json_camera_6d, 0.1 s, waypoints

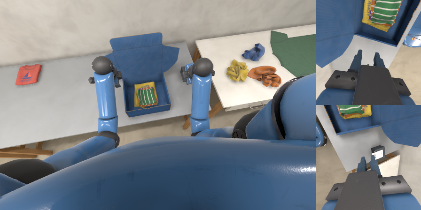R 157 -157 729, -9 -4 99, -18 -98 -5, 16. L -234 -132 733, -6 11 99, 19 98 -10, 37. Base. Camera 1734, 0 -40 -92
{"right": {"position": [0.157, -0.157, 0.729], "rotation": [-0.980, 0.181, -0.085, -0.177, -0.983, -0.053], "gripper": 0.016}, "left": {"position": [-0.234, -0.132, 0.733], "rotation": [0.980, -0.183, 0.081, 0.190, 0.977, -0.099], "gripper": 0.037}, "base": [0.000, 0.000, 0.000]}

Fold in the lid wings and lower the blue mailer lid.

{"right": {"position": [0.148, -0.184, 0.732], "rotation": [-0.980, 0.181, -0.087, -0.177, -0.983, -0.048], "gripper": 0.038}, "left": {"position": [-0.258, -0.155, 0.724], "rotation": [0.980, -0.181, 0.083, 0.190, 0.976, -0.111], "gripper": 0.037}, "base": [0.000, 0.000, 0.000]}
